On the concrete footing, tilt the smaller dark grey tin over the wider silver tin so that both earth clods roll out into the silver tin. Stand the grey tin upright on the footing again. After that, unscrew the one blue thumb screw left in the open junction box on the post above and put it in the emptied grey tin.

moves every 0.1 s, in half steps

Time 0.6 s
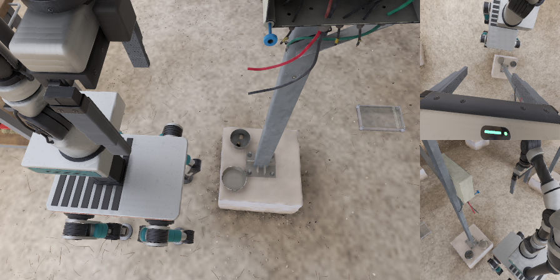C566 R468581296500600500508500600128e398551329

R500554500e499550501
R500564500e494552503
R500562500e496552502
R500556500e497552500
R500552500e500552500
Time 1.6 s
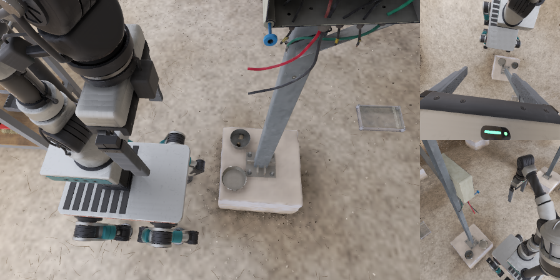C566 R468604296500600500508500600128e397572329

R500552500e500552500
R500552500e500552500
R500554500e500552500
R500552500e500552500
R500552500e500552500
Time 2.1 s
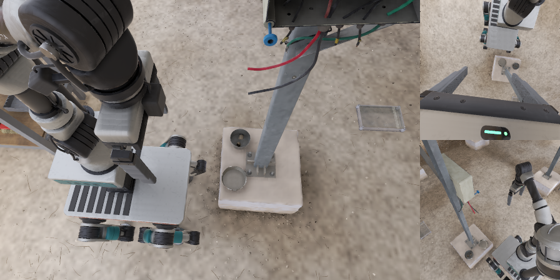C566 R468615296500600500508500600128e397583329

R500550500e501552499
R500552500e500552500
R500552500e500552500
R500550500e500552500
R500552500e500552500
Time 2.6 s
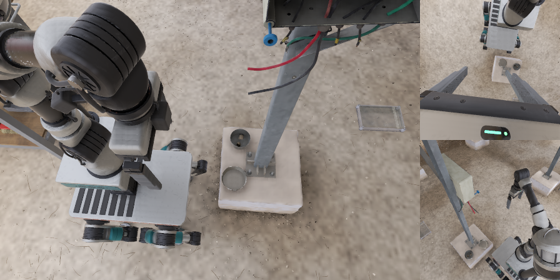C566 R468626296500600500508500600128e397594329

R500552500e500552500
R500552500e500552500
R500548500e501552499
R500542500e504552498
R500534500e507548498
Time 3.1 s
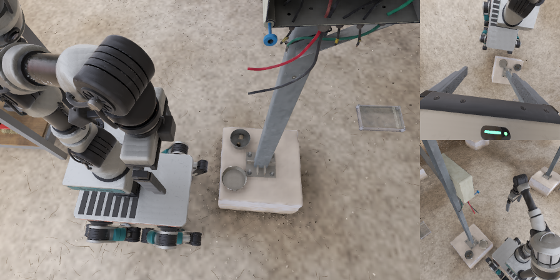C566 R468636296500600500508500600128e397605329

R500522500e506532497
hold
hold
hold
hold
hold
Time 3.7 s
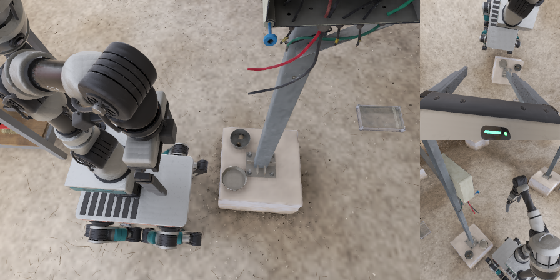C566 R468638296500600500508500600128e398609329

R506526527503506500500
R511552553504512498500
R519582584510520498500
R524598599514526496500
R530608610520530496500
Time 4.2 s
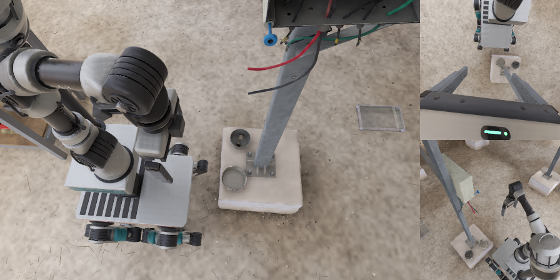C566 R470649307501600504517495598128e392609332

R531612614522534496500
R533616616527538497500
R534618614530540497500
R537618611534542498500
R538618610535542500500
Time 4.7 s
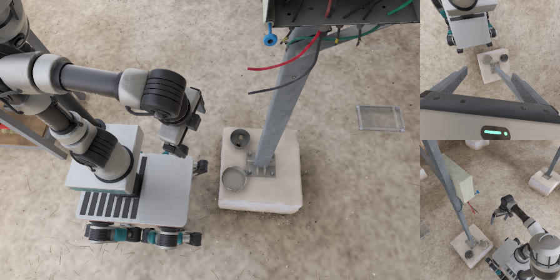C566 R478674331507597522542477588128e387609334

R541620607538542502500
R541620604538542505500
R542622603539542508500
R542622600539544508500
R543626595539544511500
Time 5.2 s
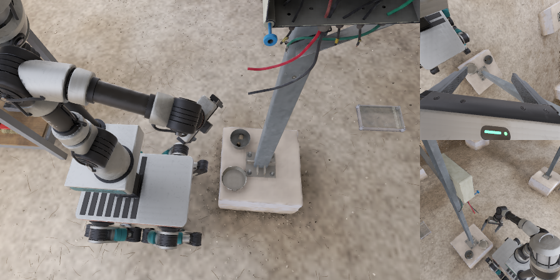C566 R486699353513589545567459562128e394609332

R543626593539542514500
R543628590539540516500
R543630587538538518500
R544632583535538521500
R545634578532536521500e653550479
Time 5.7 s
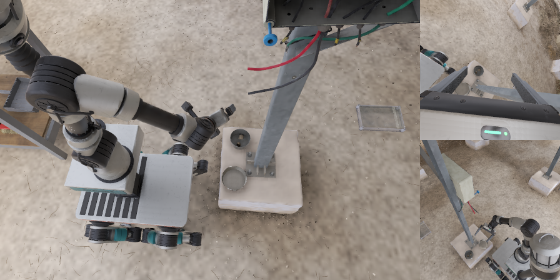C566 R495726373518575563586457527128e418612327

R544636574529536521500
R542640570528536520500
R543644566525534520500
R543646563522534520500
R543646557519532517500
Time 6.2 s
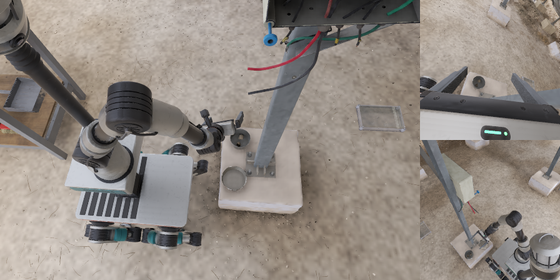C566 R503755388524565572595469496128e450630323

R542648554516532518500
R541650550514532515500
R541654547511532515500
R539656540509530514500
R537658536508528512500
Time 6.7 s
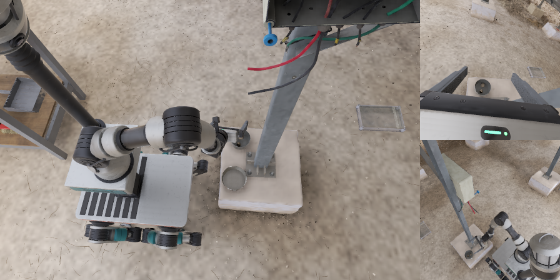C566 R511786399532561572595483472128e474659326

R536658532505526512500
R534660528502526513500
R532660524501524511500
R528658520501522511500
R525646514499518510500
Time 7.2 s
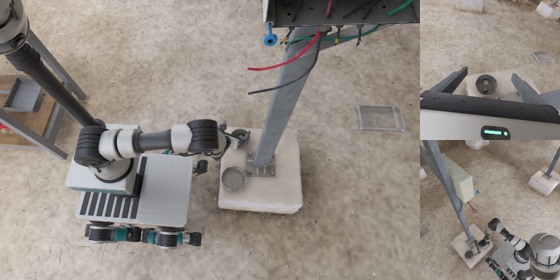C566 R517819405538563568590494456128e484690334

R523634510500514508500
R517616508502512507500
R512598505503508506500
R509564502502506504500
R506532500
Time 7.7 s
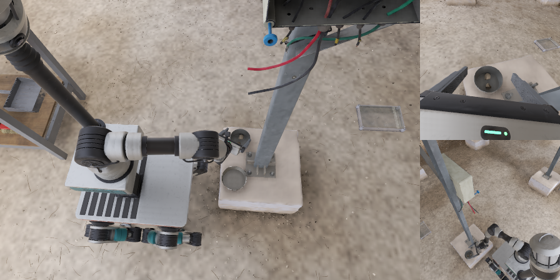C566 R520843407539564566586500449128e483713336

hold
hold
hold
R500526500
R500554500
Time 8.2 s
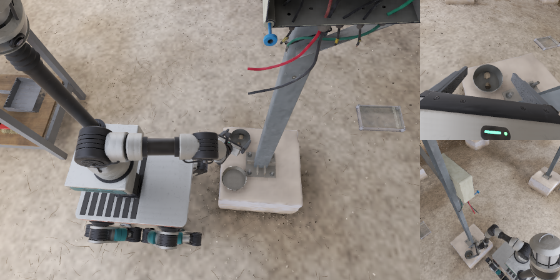C566 R521846407539564566586500448128e483715337

R502576504
R508580510
R512574519
R515566525
R517554529
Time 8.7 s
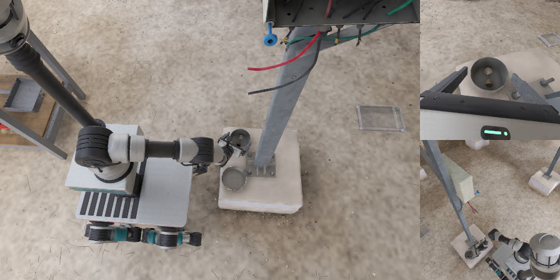C566 R523862410539564566586500449128e478731339

R518544527
R515532525
R512524519
R508516512
hold
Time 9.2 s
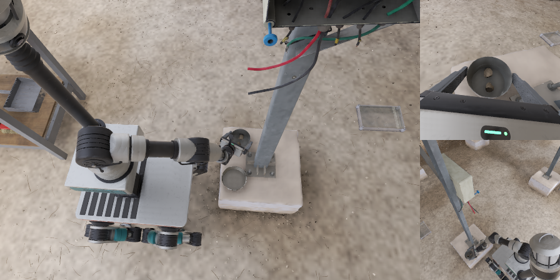C566 R525868414539564566586500449128e473740343

hold
R500500500500500500481
R500500500
hold
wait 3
R499472499
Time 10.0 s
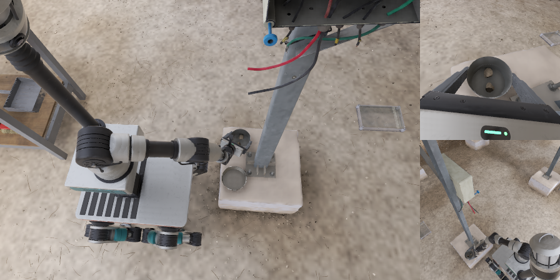C566 R526868414539564566586500449119e473741344

R496446496
R485420478
R468416455501500501500
R461424424506508508500
R458438400509514517500
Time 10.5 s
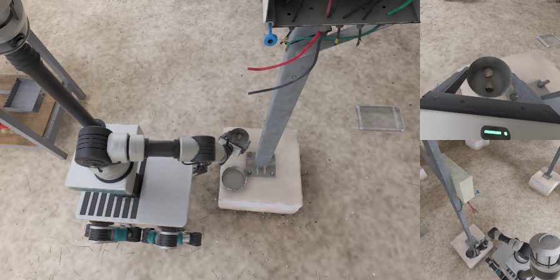C566 R522854408540564565585501447119e480725337

R463456383515522525500
R468470374519528530500
R471478371520532534500
R475482372523536537500
R478486381525538541500
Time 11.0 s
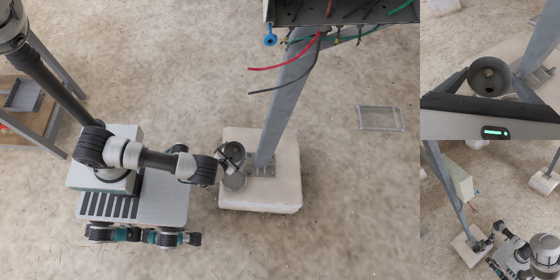C566 R515847382539565565570526433119e481716313

R483490393526542543500
R488494409528542544500
R492498423528542544500
R495500437529542542500
R498502452529540540500
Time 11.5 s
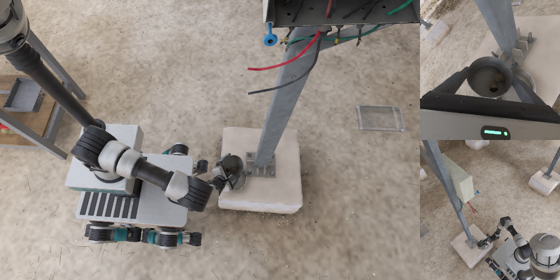C566 R512846363539563567535557425119e475715295

R500502465527536535500
R502502477524530530500
R502500486517518520500
hold
R500500497503504503500
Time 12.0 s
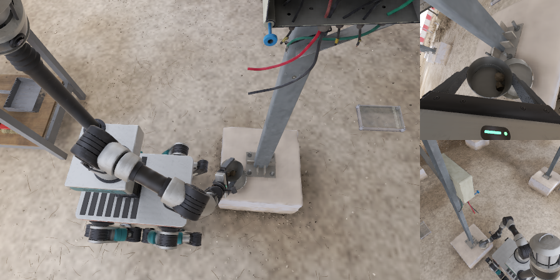C566 R512846358540561569508572431119e472718290

hold
hold
hold
R501500501510510509500
R504500501522520520500
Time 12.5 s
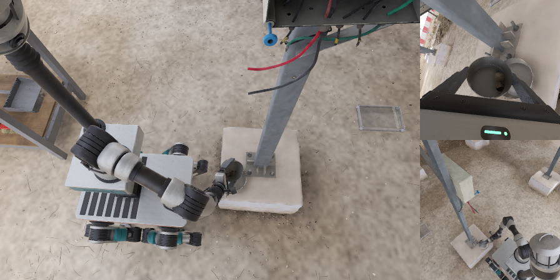C566 R512846358541560569506573432119e472718289

R504500501533528529500e493524499
R504500504536530532500
R503502506539532535500
R502502507539532535500
R503500506540530536500
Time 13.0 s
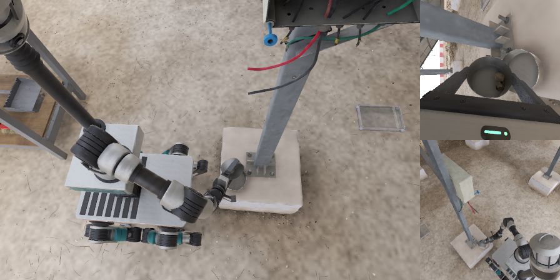C566 R513846359543552574475586455119e470724288

R502498507540528536500
R504498501542528537500
R506500497542526537500
R508502488540526539500
R508506483540524539500
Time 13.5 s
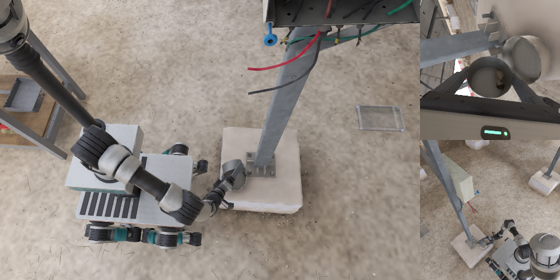C566 R514846359546541579446583489119e466732288

R507508477540524542500
R506510476540522542500
R503508476539522543500
R500506479536520543500
R498504482533518544500
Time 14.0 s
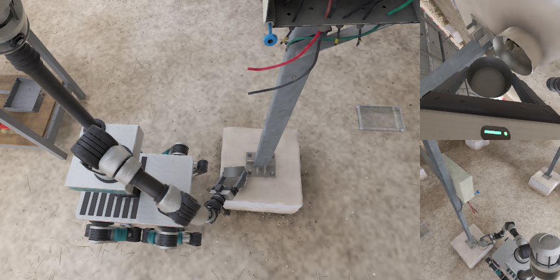C566 R515848354548532582424561521119e463739288

R496504486530516541500
R497502489526514537500
R497502492520512532500
R498500496514508521500
hold
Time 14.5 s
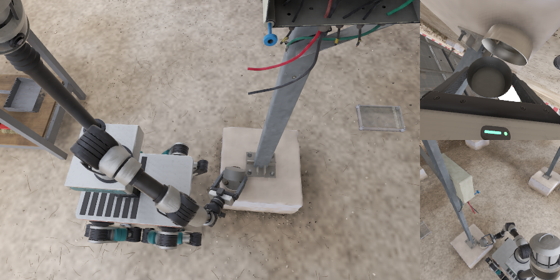C566 R514848352548529582414535538119e461742288

hold
hold
hold
R502500504488492481500
R503498511474484460500
R504494520457476443500
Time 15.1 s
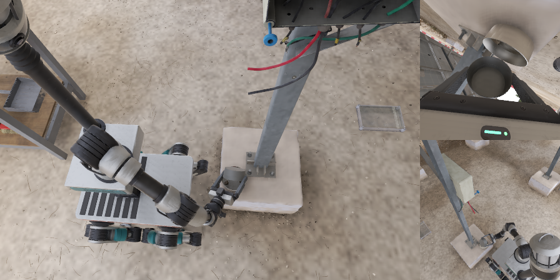C566 R515848352548530582416543533119e461742288

R503492527448472435500
R497488533443468432500e525450499
R492488536438464434500e528444499
R492488527436462434500e528440499
R491494513436458437500
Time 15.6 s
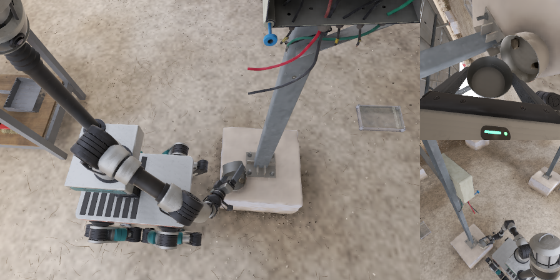C566 R514846359546541579444583490119e466732288

R492496500436454440500
R494498495437452441500
R493498493437448441500
R493498496439446442500
R492498512442444442500e525452526
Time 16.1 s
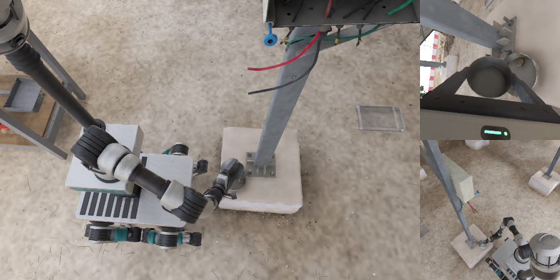C566 R513846358541557571495579439119e471720288

R493498532446442441500
R494498557451438437500
R498500579456438436500
R504504606460438437500
R508512626463442440500
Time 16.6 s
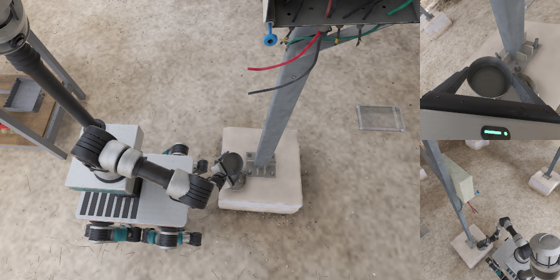C566 R512846370539564566554543427119e477716300

R514516639467448446500
R519520643472456453500
R524526640478464461500
R527536632483470468500
R531548609488480478500
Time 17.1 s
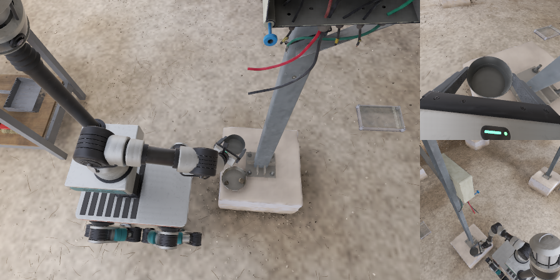C566 R516851400539564566583507445119e481721327

R531560585
R527566554
R520566529
R512558511
R507548501
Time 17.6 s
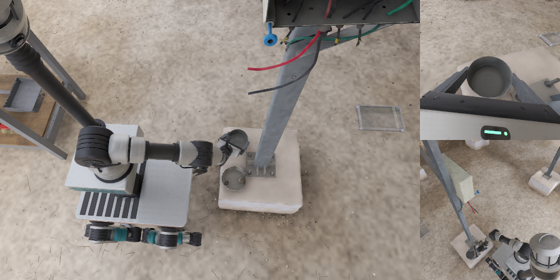C566 R521864412539564566586501449119e476736338

R501530499
hold
hold
R500502500499500499500
hold
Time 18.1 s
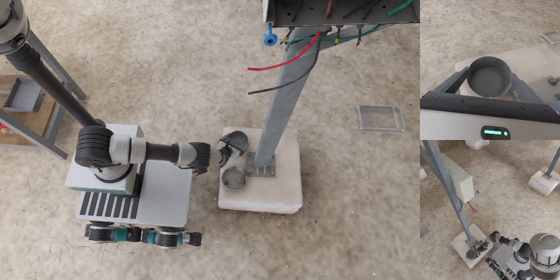C566 R522868411539564566586501448119e474740339

R500500500
hold
hold
R501500499500500500510
hold
hold
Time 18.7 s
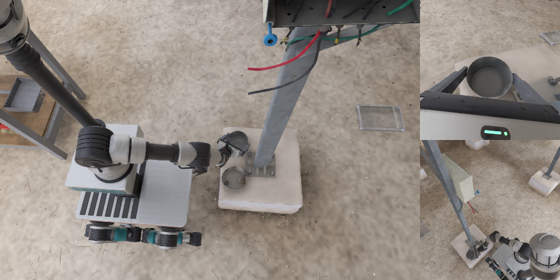C566 R522868411540564566586500448128e474740339

R500500500
R497480500
R496446499
R493406496
R487376491e546370485
